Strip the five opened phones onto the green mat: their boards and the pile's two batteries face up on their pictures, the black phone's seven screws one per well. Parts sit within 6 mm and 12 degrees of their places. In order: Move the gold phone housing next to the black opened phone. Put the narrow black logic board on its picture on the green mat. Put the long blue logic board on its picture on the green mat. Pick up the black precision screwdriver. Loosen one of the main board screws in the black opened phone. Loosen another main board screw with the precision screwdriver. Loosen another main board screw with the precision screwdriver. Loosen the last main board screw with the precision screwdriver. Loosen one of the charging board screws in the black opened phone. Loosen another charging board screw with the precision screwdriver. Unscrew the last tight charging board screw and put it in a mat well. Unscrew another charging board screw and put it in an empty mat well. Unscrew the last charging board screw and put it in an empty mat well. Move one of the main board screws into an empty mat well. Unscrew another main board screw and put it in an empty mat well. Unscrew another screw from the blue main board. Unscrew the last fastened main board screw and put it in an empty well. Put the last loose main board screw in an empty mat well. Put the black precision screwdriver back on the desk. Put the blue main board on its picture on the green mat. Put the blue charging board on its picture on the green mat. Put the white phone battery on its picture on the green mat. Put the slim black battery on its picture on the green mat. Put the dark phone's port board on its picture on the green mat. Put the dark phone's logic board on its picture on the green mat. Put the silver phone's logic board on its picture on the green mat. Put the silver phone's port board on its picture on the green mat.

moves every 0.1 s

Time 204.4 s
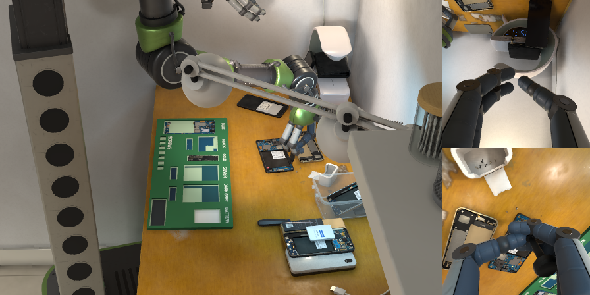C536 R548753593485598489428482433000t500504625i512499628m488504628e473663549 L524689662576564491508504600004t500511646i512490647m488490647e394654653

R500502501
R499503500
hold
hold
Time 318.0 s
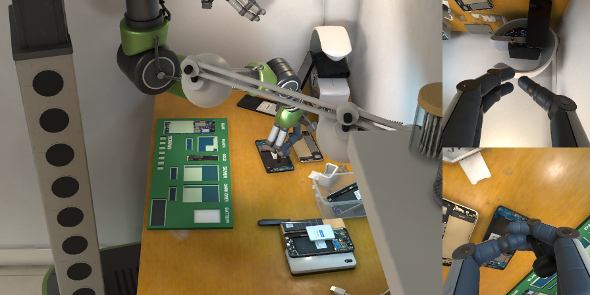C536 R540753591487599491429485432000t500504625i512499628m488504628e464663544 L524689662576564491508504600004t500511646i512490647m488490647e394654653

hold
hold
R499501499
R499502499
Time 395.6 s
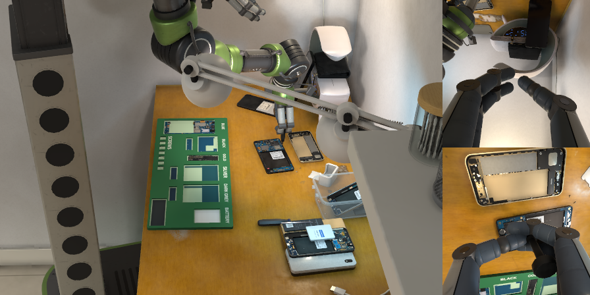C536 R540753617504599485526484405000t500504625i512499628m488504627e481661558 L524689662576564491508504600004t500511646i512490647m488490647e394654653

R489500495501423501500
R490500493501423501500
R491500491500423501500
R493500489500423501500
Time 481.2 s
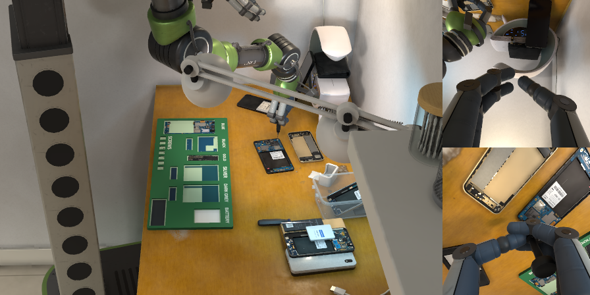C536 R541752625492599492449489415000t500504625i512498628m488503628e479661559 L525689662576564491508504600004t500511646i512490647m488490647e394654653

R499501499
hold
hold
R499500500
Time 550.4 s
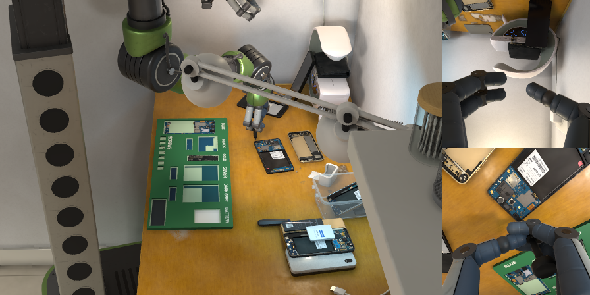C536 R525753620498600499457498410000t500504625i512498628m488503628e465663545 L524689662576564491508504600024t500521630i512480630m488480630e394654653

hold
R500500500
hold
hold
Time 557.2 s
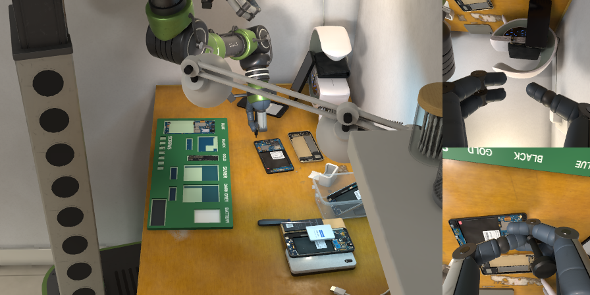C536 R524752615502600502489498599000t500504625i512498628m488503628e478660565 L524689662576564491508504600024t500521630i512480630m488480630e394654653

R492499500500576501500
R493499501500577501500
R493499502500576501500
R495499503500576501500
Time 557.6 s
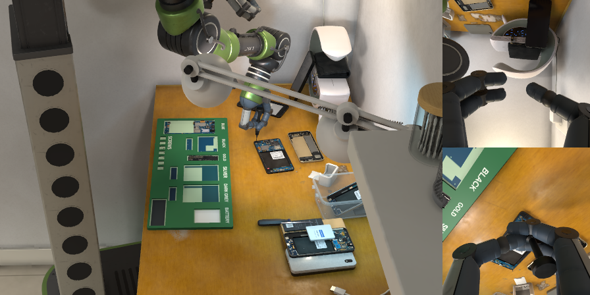C536 R522752616503600500571498571000t500504625i512498628m488503628e483658568 L525689662576564491508504600024t500521630i512480630m488480630e394654653

R495500504500576501500
R497500505500577501500
R498500505501577500500
R500499505501576500500
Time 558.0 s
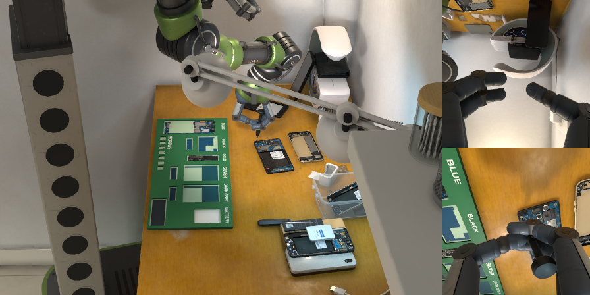C536 R522752618502600498599498489000t500504625i512498628m488503628e483659563 L524689662576564491508504600024t500521630i512480630m488480630e394654653

R500499504501576500500
R502499504501576500500
R503499504501577500500
R505499503501576500500
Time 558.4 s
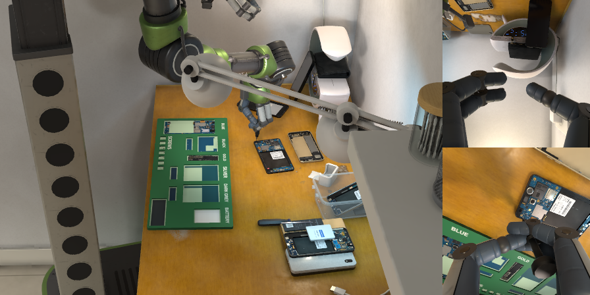C536 R523752620499600497553498415000t500504625i512498628m488503628e475662554 L524689662576564491508504600024t500521630i512480630m488480630e394654653

R505499502501575499500
R505499501501568499500
R504499500501561498500
R504499499501551498500
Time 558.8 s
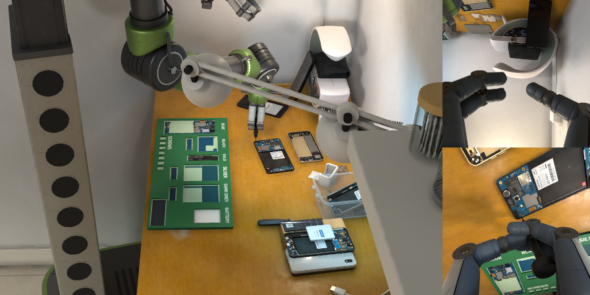C536 R524752620497600498478497403000t500504625i512498628m488503628e467663547 L524689662576564491508504600024t500521630i512480630m488480630e394654653

R502500500501534498500
R501501501501517499500
R500502500
hold
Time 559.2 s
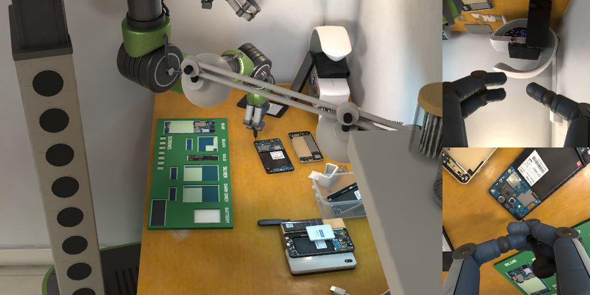C536 R525752620498600499457499410000t500504625i512498628m488503628e465663545 L524689662576564491508504600024t500521630i512480630m488480630e394654653

hold
hold
R500500499
R501501499
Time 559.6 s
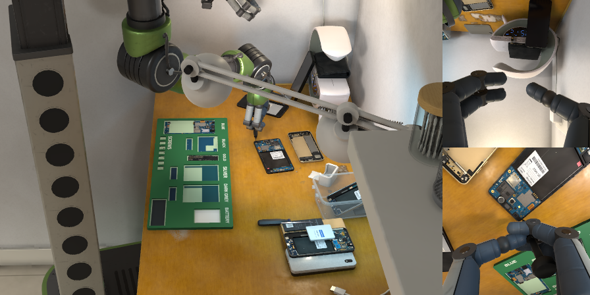C536 R525752620498600499457499410000t500504625i512498628m488503628e465663545 L524689662576564491508504600024t500521630i512480630m488480630e394654653

R501502499
R500503500
hold
hold
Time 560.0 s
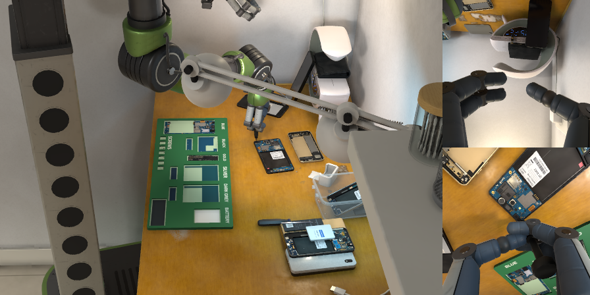C536 R525753620498600499457499410000t500504625i512498628m488503628e466663546 L524689662576564491508504600024t500521630i512480630m488480630e394654653

R499501499
hold
hold
R498501500499483500500
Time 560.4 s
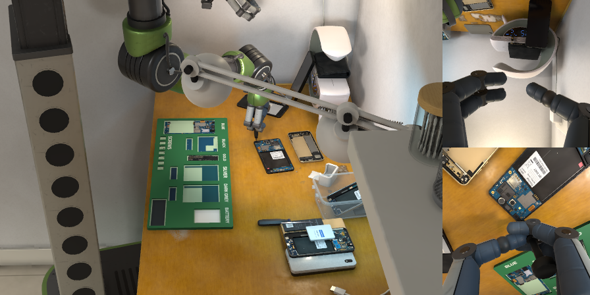C536 R525753620498600499457499410000t500504625i512498628m488503628e466663546 L524689662576564491508504600024t500521630i512480630m488480630e394654653

R496501501499466500500
R495501502500451500500
R494501502501440500500
R493501500501431501500
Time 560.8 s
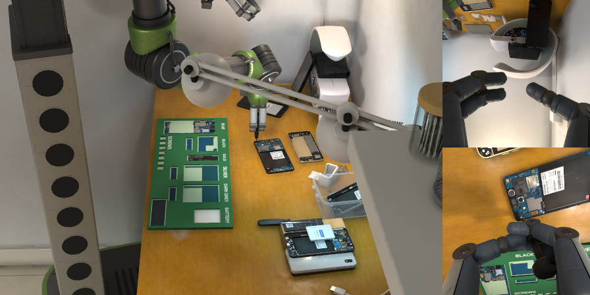C536 R524753620500600497512497401000t500504625i512498628m488503628e468663548 L524689662576564491508504600024t500521630i512480630m488480630e394654653

R493500498501425501500
R493501496501423501500
R493501495500423501500
R495500494500423502500
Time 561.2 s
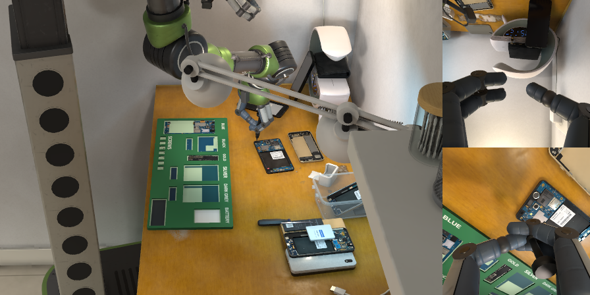C536 R522753619503600498585497447000t500504625i512498628m488503628e477662556 L524689662576564491508504600024t500521630i512480630m488480630e394654653

R496500492499423502500
R498500491499423502500
R499501491499423501500
R500500492499423501500
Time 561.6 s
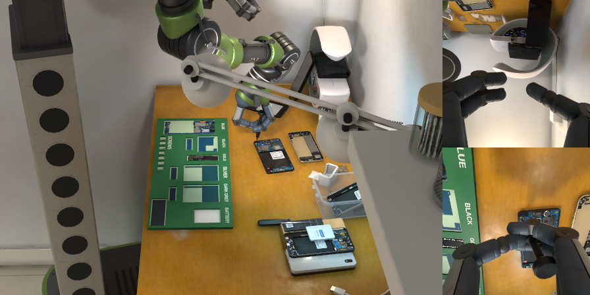C536 R522753617503600500594497533000t500504625i512498628m488503628e484659565 L524689662576564491508504600024t500521630i512480630m488480630e394654653

R502500492499423501500
R504500493498423501500
R505500494498423500500
R505500496498423500500
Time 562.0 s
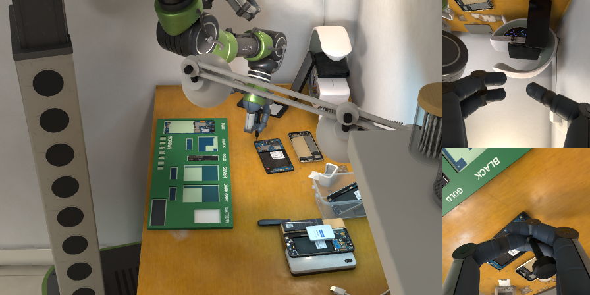C536 R524753615502600502534497594000t500504625i512498628m488503628e483658568 L524689662576564491508504600024t500521630i512480630m488480630e394654653

R506501497499423500500
R507501499499423500500
R506500500499423499500
R506500502499423499500
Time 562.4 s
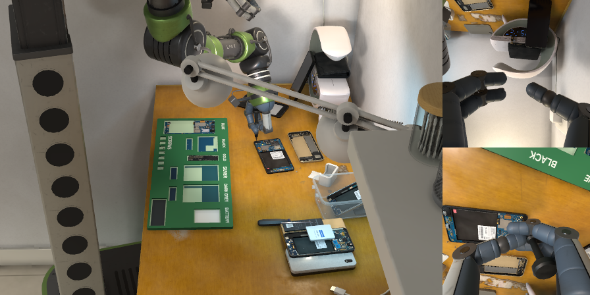C536 R526753615499600503448497586000t500504625i512498628m488503628e477660563 L524689662576564491508504600024t500521630i512480630m488480630e394654653

R505500504499422499500
R504501505500422499500
R502501506500422499500
R501500506501425499500
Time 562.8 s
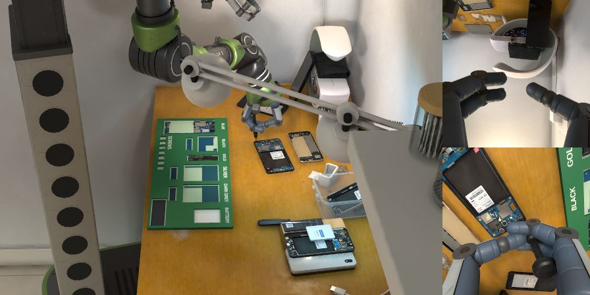C536 R527753618497600501401497512000t500504625i512498628m488503628e470663553 L524689662576564491508504600024t500521630i512480630m488480630e394654653

R500500505501432498500
R499500504501440498500
R498500504501450498500
R498501502501466499500
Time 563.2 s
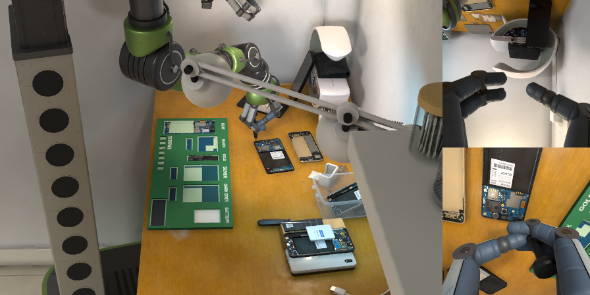C536 R526753619497600499415497447000t500504625i512498628m488503628e466663547 L524689662576564491508504600024t500521630i512480630m488480630e394654653

hold
R499499499
R499497499
R499494499
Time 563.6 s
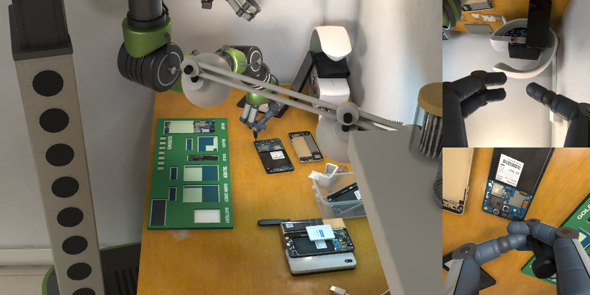C536 R526753619497600500420498440000t500504625i512498628m488503628e465663545 L524689662576564491508504600024t500521630i512480630m488480630e394654653

R500492499
hold
hold
hold
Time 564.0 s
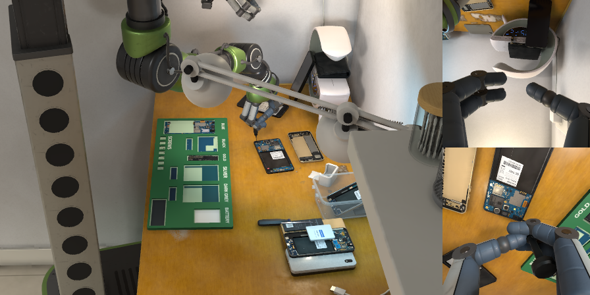C536 R526751619498600500420498440000t500504625i512498628m488503628e465663545 L524689662576564491508504600024t500521630i512480630m488480630e394654653

R499499500500503500500
R500500499500516500500
R501501497500532500500
R501502496500546500500
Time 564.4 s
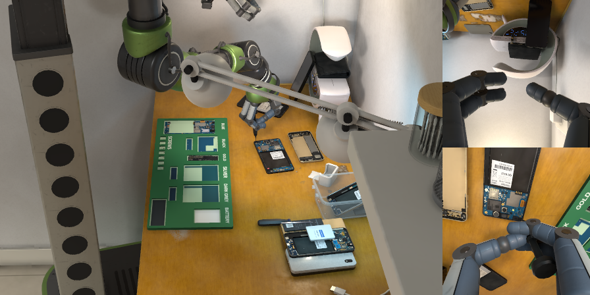C536 R526751618497600500409497458000t500504625i512498628m488503628e465663545 L524689662576564491508504600024t500521630i512480630m488480630e394654653

R501501495500558499500
R501500495500567499500
R500499494500574499500
R498499494500576499500
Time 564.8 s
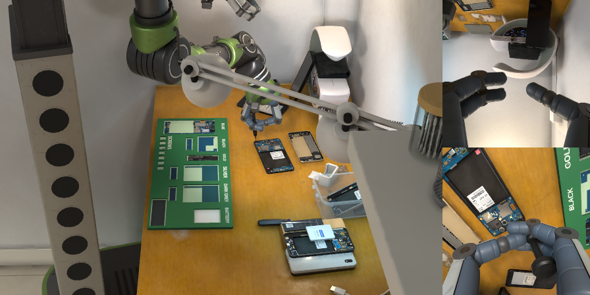C536 R527752617498600503406497534000t500504625i512498628m488503628e469663552 L524689662576564491508504600024t500521630i512480630m488480630e394654653

R496499495499577499500
R495499496499576500500
R494499497499576500500
R493499497500576501500
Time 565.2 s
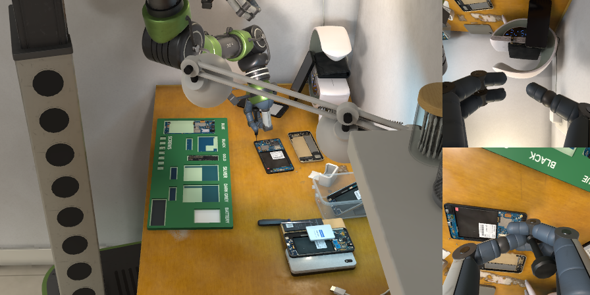C536 R525752615502600503467498594000t500504625i512498628m488503628e476661562 L524689662576564491508504600024t500521630i512480630m488480630e394654653

R492499498500577501500
R492499500500577501500
R493499501500576501500
R493500503500576501500
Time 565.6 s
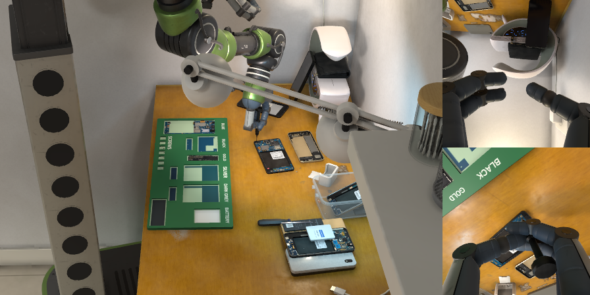C536 R523751616503600501553497585000t500504625i512498628m488503628e482658568 L524689662576564491508504600024t500521630i512480630m488480630e394654653

R495499504500576501500
R496499504500576501500
R497499505501576501500
R498500505501577500500
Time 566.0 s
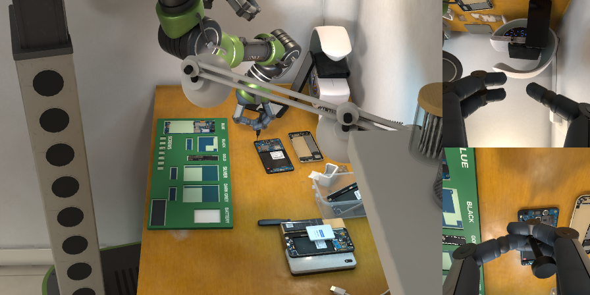C536 R522752618502600498599498512000t500504625i512498628m488503628e484659565 L524689662576564491508504600024t500521630i512480630m488480630e394654653

R500499506501577500500
R501499505501577500500
R502499504501576500500
R504500503501576500500
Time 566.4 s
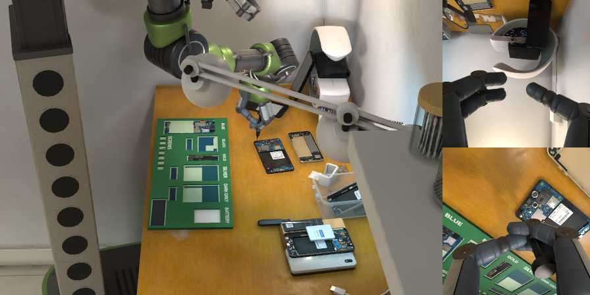C536 R522752619500600497571498430000t500504625i512498628m488503628e477662556 L524689662576564491508504600024t500521630i512480630m488480630e394654653

R505500503501576500500
R505499502501575499500
R505499501501569498500
R504499500501561498500
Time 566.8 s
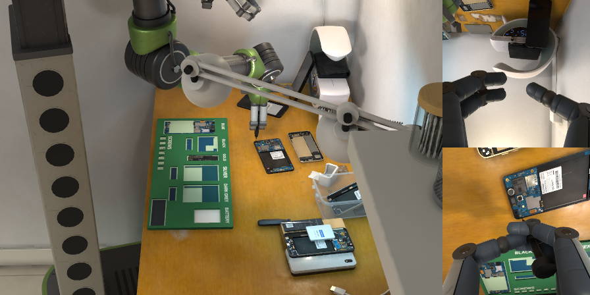C536 R524752620497600497493497400000t500504625i512498628m488503628e468663548 L524689662576564491508504600024t500521630i512480630m488480630e394654653

R504499499501551498500
R503500499501534499500
hold
R500501500
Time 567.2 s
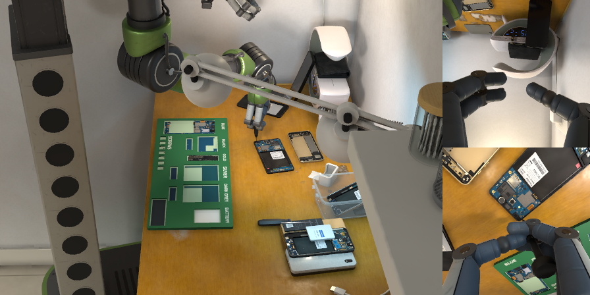C536 R525752620497600499457498410000t500504625i512498628m488503628e465663545 L524689662576564491508504600024t500521630i512480630m488480630e394654653

R499502500500501499500
hold
hold
hold
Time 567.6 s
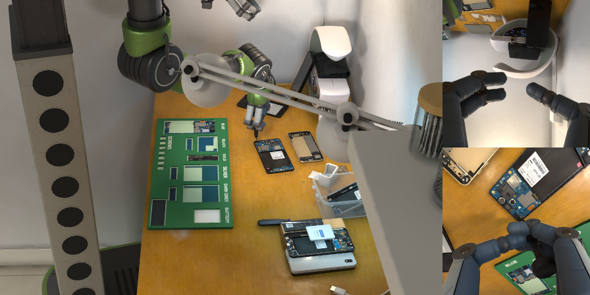C536 R525752620498600499456499410000t500504625i512498628m488503628e465663545 L524689662576564491508504600024t500521630i512480630m488480630e394654653

R499500499
R500501499
R500502499
R500503500
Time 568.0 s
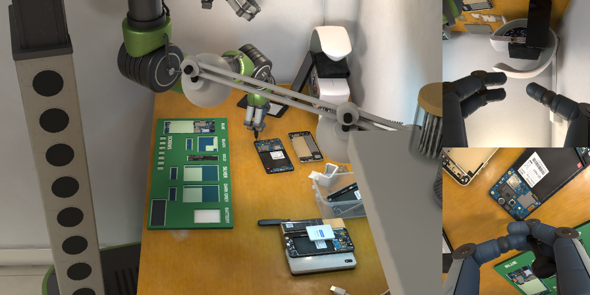C536 R525753620498600499456499410000t500504625i512498628m488503628e465663545 L524689662576564491508504600024t500521630i512480630m488480630e394654653

hold
hold
R499501499
hold
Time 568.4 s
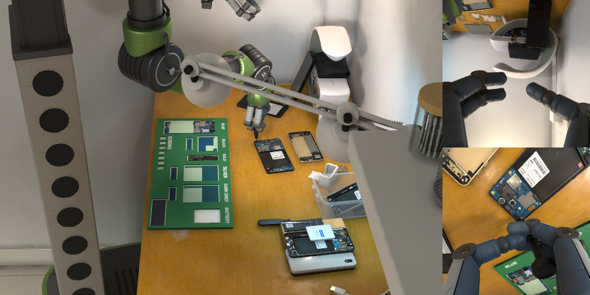C536 R525753620498600499456499410000t500504625i512498628m488503628e466663546 L524689662576564491508504600024t500521630i512480630m488480630e394654653

hold
R497501500500483500500
R496501501500466500500
R495501502500450500500
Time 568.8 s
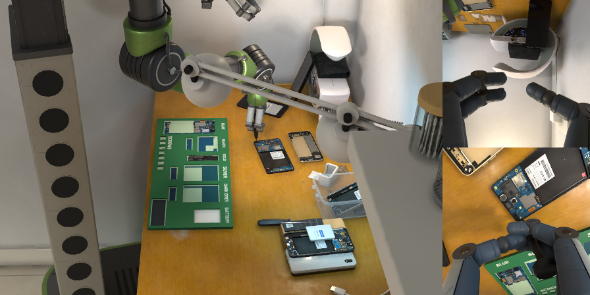C536 R525753620498600498477498403000t500504625i512498628m488503628e466663546 L524689662576564491508504600024t500521630i512480630m488480630e394654653

R494501502500440500500
R493501501500431501500
R493500498501425501500
R493501496501423502500
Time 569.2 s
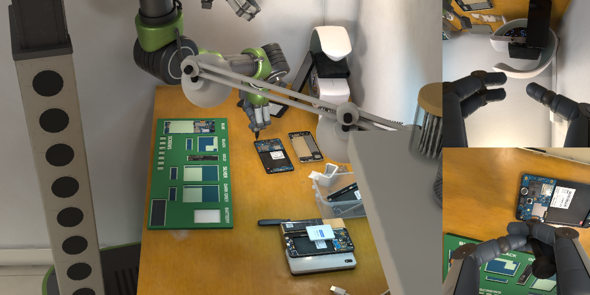C536 R523753620501600497553497415000t500504625i512498628m488503628e472662552 L524689662576564491508504600024t500521630i512480630m488480630e394654653

R494501494501423502500
R494501493500423501500
R496500492499423501500
R497500492499423501500
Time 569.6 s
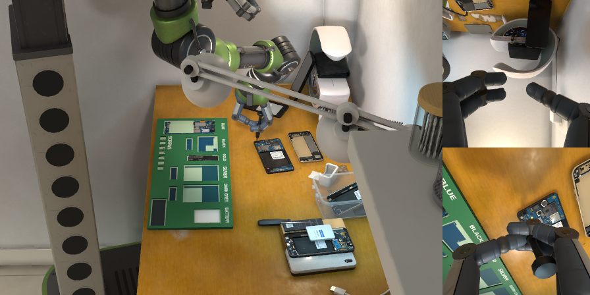C536 R522753618503600499599497489000t500504625i512498628m488503628e481660560 L524689662576564491508504600024t500521630i512480630m488480630e394654653

R500500492499423502500
R501500492499423502500
R502500492498423501500
R503500493498423500500
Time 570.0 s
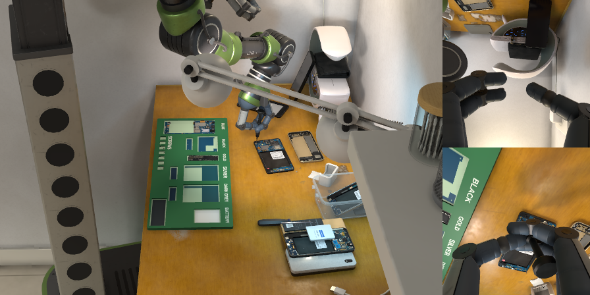C536 R523753616503600501571497570000t500504625i512498628m488503628e484658568 L525689662576564491508504600024t500521630i512480630m488480630e394654653

R505500494498423500500
R506500495499423500500
R507500497499423500500
R507501499499423500500
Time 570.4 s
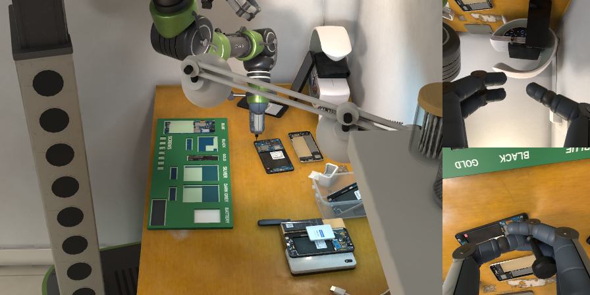C536 R525753615501600503490497599000t500504625i512498628m488503628e480659567 L524689662576564491508504600024t500521630i512480630m488480630e394654653

R506501501499423499500
R506500502499423499500
R505500503499423499500
R504500504500422499500
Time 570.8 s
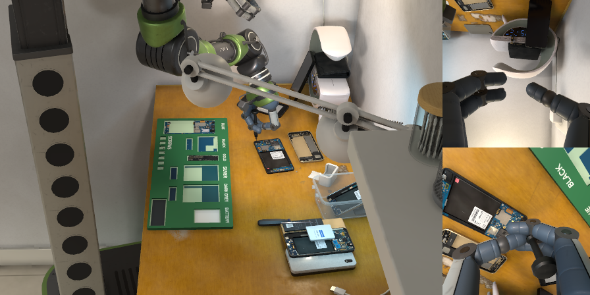C536 R527753616498600502416497555000t500504625i512498628m488503628e473662558 L524689662576564491508504600024t500521630i512480630m488480630e394654653

R502501506500422499500
R501501506501424499500
R500500506501432498500
R499500505501440498500
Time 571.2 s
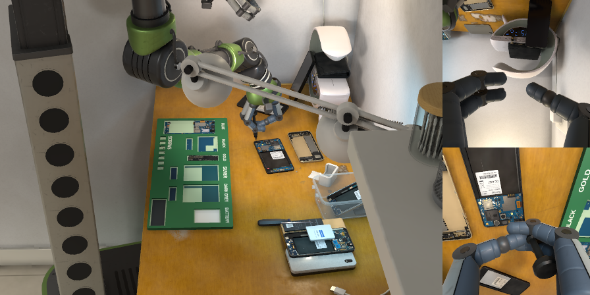C536 R527753618496600500404497473000t500504625i512498628m488503628e468663549 L524689662576564491508504600024t500521630i512480630m488480630e394654653

R498500504501450498500
R499501502501467499500
R499500500501483499500
R499499499
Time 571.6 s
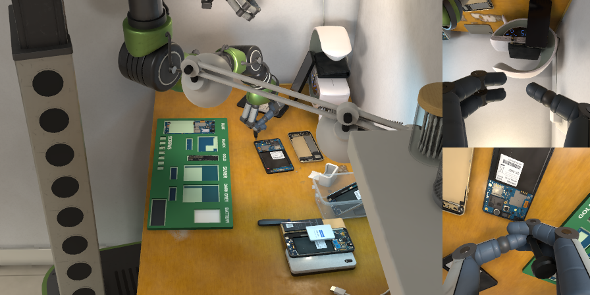C536 R526753619498600499420498440000t500504625i512498628m488503628e466663546 L524689662576564491508504600024t500521630i512480630m488480630e394654653

R499497499
R499494499
R500492499501500500500
hold
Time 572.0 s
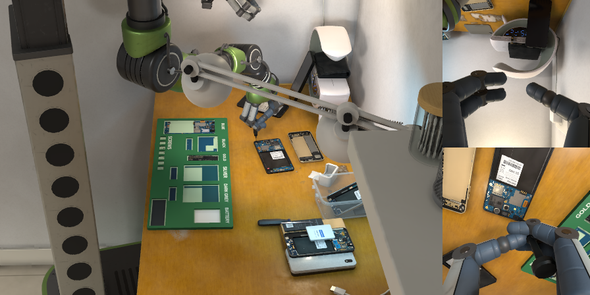C536 R526751619498600500420498440000t500504625i512498628m488503628e465663545 L524689662576564491508504600024t500521630i512480630m488480630e394654653

R500496499
hold
hold
hold
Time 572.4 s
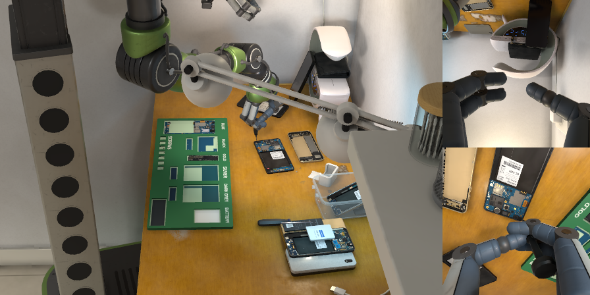C536 R526751619498600500420498440000t500504625i512498628m488503628e465663544 L524689662576564491508504600024t500521630i512480630m488480630e394654653

R500501499500516500500
R500502497500533500500
R501502496500548500500
R501501495500558500500
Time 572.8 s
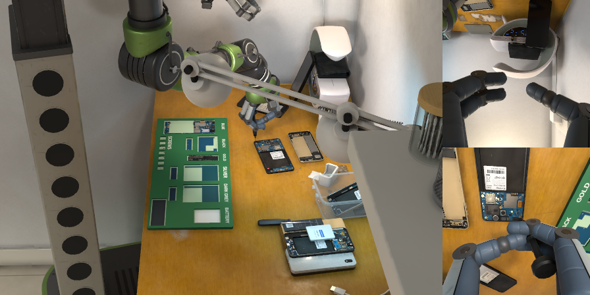C536 R526752618497600501404497473000t500504625i512498628m488503628e466663546 L524689662576564491508504600024t500521630i512480630m488480630e394654653

R501500495500567499500
R500499495500573499500
R498499495499576499500
R497499495499577500500
